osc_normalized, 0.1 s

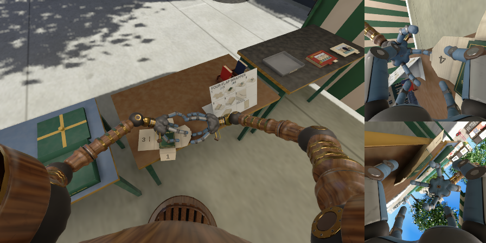R 610 -5 110, -17 95 -27, -5 27 96, 179, tips 0 -99 179, 99 0 179, 0 99 179, -100 0 179. L 596 62 110, 15 -86 -49, -76 22 -61, 132, tips 0 76 179, 75 0 179, 0 -75 179, -76 0 179. Base. Camera 108 7 948, 55 5 -84, 9 -100 0

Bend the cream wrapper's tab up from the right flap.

[0.000, 0.000, 0.000, 0.000, 0.000, 0.000, -0.83, 0.000, 0.000, 0.000, 0.000, 0.000, 0.000, 0.000, 0.000, 0.000, 0.000, 0.000, 0.000, 0.009, -0.073, -0.041, 0.000, 0.000, 0.000, -0.35, 0.000, 0.000, 0.000, 0.000, 0.000, 0.000, 0.000, 0.000, 0.000, 0.000, 0.000, 0.000, 0.000, 0.000, 0.000]
